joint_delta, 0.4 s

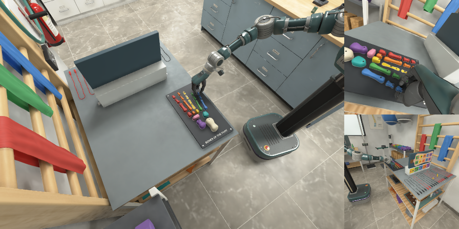R joints 63 43 -78 60 81 -33 16, 708 -243 828, 3 27 -96, 100 5 4, 10, tips 15 29 125, 15 63 126, 7 44 72, -10 41 64, -21 39 58. Torso joints 712. Base. Camera 1022 330 1692, -11 -47 -88, -96 27 -2

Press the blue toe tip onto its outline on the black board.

R503502500505497497505499t500501499i500501500m500500502r500499502l500500501 B500500500
